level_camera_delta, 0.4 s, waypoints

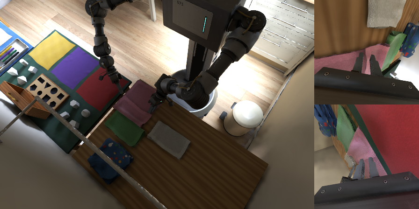R -324 1108 545, 34 63 -70, -24 78 58, 14. L -127 1132 414, -48 76 -43, -56 -64 -52, 20. Base. Camera 1949, -7 93 37, 100 8 0

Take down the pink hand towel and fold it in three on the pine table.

R509482514524514493526 L509479510512498490520 B500500500
